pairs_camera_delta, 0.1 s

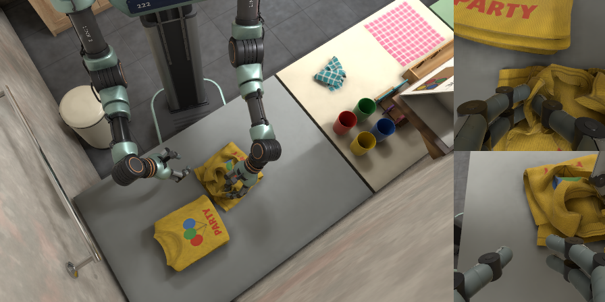R -154 42 1139, 51 -5 86, 51 82 -25, 34, tips 0 -26 145, 12 25 147, -12 25 147. L 11 140 1173, -46 60 65, -62 -74 25, 0, tips 0 10 147, 12 -7 148, -12 -6 148. Base. Camera 1197, 1 -33 -94

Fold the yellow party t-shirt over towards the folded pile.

R: position x=+12 y=+8 z=-1 rotation rx=+0.2 ry=-0.8 rz=-7.1 grip=-1 thumb thumb_x=+0 thumb_y=+0 thumb_z=+0 index index_x=+0 index_y=+0 index_z=+0 middle middle_x=+0 middle_y=+0 middle_z=+0 | L: position x=+0 y=+0 z=+0 rotation rx=+0.0 ry=-0.1 rz=+0.0 thumb thumb_x=+0 thumb_y=-15 thumb_z=-7 index index_x=+0 index_y=+11 index_z=-5 middle middle_x=+0 middle_y=+12 middle_z=-6
